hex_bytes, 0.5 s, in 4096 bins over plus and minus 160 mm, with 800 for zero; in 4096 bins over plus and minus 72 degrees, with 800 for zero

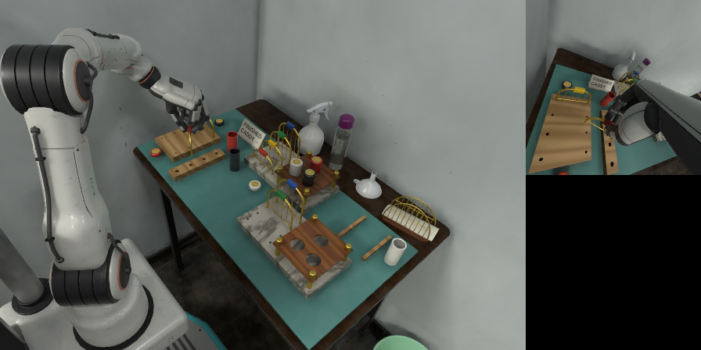R -202 664 914, 4 100 2, 98 -4 17, 7, tips 21 53 177, 34 81 178, 8 81 177, -14 60 80, -31 60 72. Base. Camera 808, 3 69 73, 100 -5 0

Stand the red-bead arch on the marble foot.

3A4A6C7DB7FE7E3C4DFFF800800800800800800800800800800800800800800800800800800
